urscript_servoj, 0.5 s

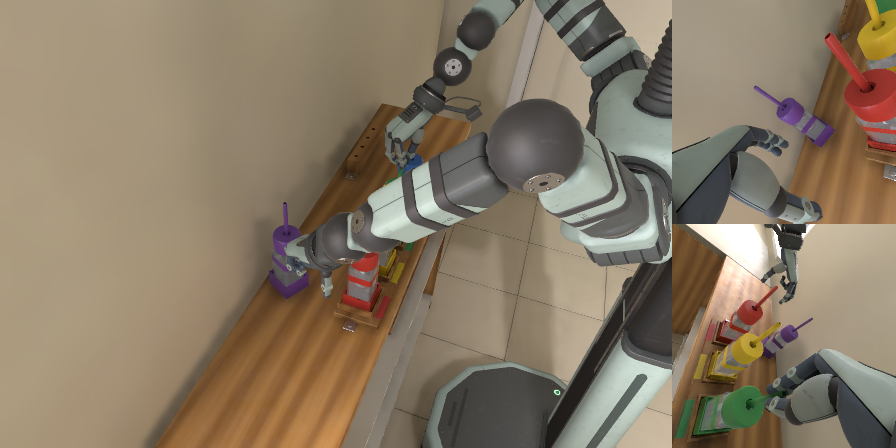R joints 128 28 63 121 39 2 -45, 439 -7 222, 1 0 -100, 64 77 0, 0, tips 12 30 105, 20 42 105, 6 43 105, -8 34 53. L joints 149 33 -9 111 -9 -9 -57, 502 304 171, 1 0 -100, -87 49 -1, 70, tips 13 2 105, 20 -81 106, 5 -81 106, -8 -34 55. Torso joints 788. Base. Camera 245 875 875, 26 -69 -68, -93 -37 2
servoj([2.2278, 0.4812, 1.1041, 2.1063, 0.6801, 0.0291, -0.7781]) # right
rq_move(255) # right
set_thumb([0.012, 0.030, 0.105]) # right
set_index([0.020, 0.042, 0.105]) # right
set_middle([0.006, 0.043, 0.105]) # right
set_ring([-0.008, 0.034, 0.053]) # right
servoj([2.6026, 0.5772, -0.1553, 1.9452, -0.1602, -0.1549, -1.0001]) # left
rq_move(34) # left
set_thumb([0.013, 0.002, 0.105]) # left
set_index([0.020, -0.081, 0.106]) # left
set_middle([0.005, -0.081, 0.106]) # left
set_ring([-0.008, -0.034, 0.055]) # left
set_torso([0.788])
set_base([0.000, 0.000, 0.0000])

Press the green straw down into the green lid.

servoj([2.2263, 0.4781, 1.1025, 2.0932, 0.6776, 0.0219, -0.7853]) # right
set_thumb([0.013, 0.037, 0.103]) # right
set_middle([0.005, 0.040, 0.104]) # right
set_ring([-0.008, 0.035, 0.051]) # right
set_middle([0.005, -0.081, 0.105]) # left
set_ring([-0.008, -0.034, 0.056]) # left
set_base([0.000, 0.000, -0.0003])
